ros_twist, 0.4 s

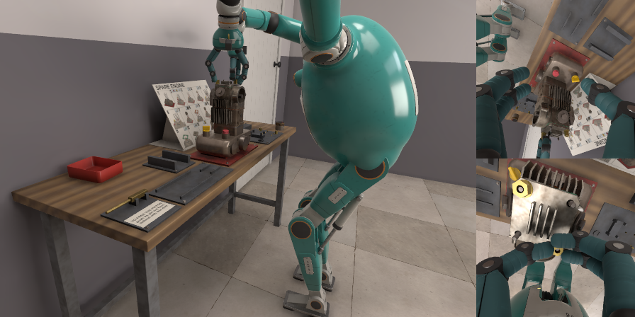R 418 84 976, 0 0 -100, 32 -95 0, 2, tips 0 -10 129, 12 3 128, -12 14 131. L 326 326 1002, 11 -24 -97, 91 42 0, 63, tips 0 41 145, 12 -39 147, -12 -39 147. Base. Camera -89 1158 1063, 38 -86 -33, -91 -42 4

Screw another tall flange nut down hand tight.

right_twist: {linear: {x: 0.001, y: -0.001, z: 0.000}, angular: {x: 0.01, y: 0.01, z: -0.12}}
right_gripper: {position: 0.000}
right_thumb: {thumb_x: 0.000, thumb_y: 0.000, thumb_z: 0.000}
right_index: {index_x: 0.000, index_y: 0.000, index_z: 0.000}
right_middle: {middle_x: 0.000, middle_y: 0.000, middle_z: 0.000}
left_twist: {linear: {x: 0.000, y: 0.000, z: 0.000}, angular: {x: 0.00, y: 0.00, z: 0.00}}
left_gripper: {position: 0.063}
left_thumb: {thumb_x: 0.000, thumb_y: 0.000, thumb_z: 0.000}
left_index: {index_x: 0.000, index_y: 0.000, index_z: 0.000}
left_middle: {middle_x: 0.000, middle_y: 0.000, middle_z: 0.000}
cmd_vel: {linear: {x: 0.000, y: 0.000}, angular: {z: 0.000}}
